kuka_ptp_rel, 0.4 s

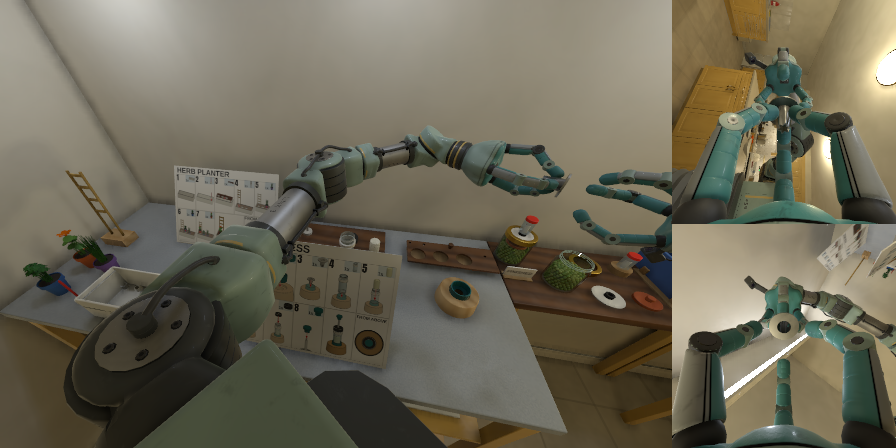R joints 109 -13 140 59 60 153 -83, 638 -22 448, 0 100 0, -99 0 15, 56, tips 0 -36 147, 31 18 146, -31 17 146. L joints 86 31 -81 57 -29 76 -69, 639 47 449, 0 -100 0, 63 0 78, 15, tips 0 15 146, 13 -8 146, -14 -8 146. Torso joints 487. Base. Head 44 40. Camera 90 57 672, 54 54 -64, 70 -71 -1

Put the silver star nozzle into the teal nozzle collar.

R: PTP_REL {A1 0.17, A2 0.27, A3 0.39, A4 0.19, A5 -0.61, A6 0.15, A7 -0.42}
R: GRIP(56.2)
L: PTP_REL {A1 0.06, A2 -0.02, A3 -0.02, A4 0.38, A5 0.05, A6 -0.47, A7 0.28}
L: GRIP(0.1)
SET_base({forward 1.3, left 2.8, turn_left 11.11})
